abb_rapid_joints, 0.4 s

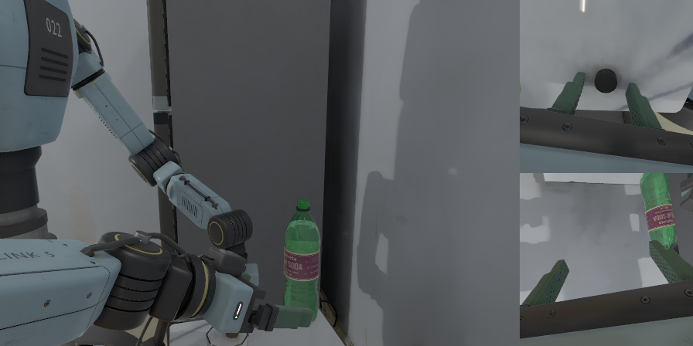R joints 30 59 -79 116 -30 -27 85, 413 -164 664, 74 50 -45, -56 83 -1, 110. L joints 30 14 -68 72 34 -75 140, 370 77 465, 0 1 -100, -100 7 0, 56. Torso joints 149. Camera 350 -578 917, 12 97 -19, 99 -12 0
T_ROB_R: MoveAbsJ [30.3,59.1,-78.8,116.5,-29.8,-27.3,84.9], vmax, fine, tool0;
T_ROB_R: g_MoveTo 110.0;
T_ROB_L: MoveAbsJ [30.2,14.2,-67.8,71.8,34.2,-74.6,139.8], vmax, fine, tool0;
T_ROB_L: g_MoveTo 56.5;
Set_torso [149.0];

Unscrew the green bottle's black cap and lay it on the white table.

T_ROB_R: MoveAbsJ [30.2,59.0,-78.7,116.3,-29.9,-27.2,84.9], vmax, fine, tool0;
T_ROB_L: MoveAbsJ [32.9,19.0,-65.9,88.1,37.2,-87.1,144.6], vmax, fine, tool0;
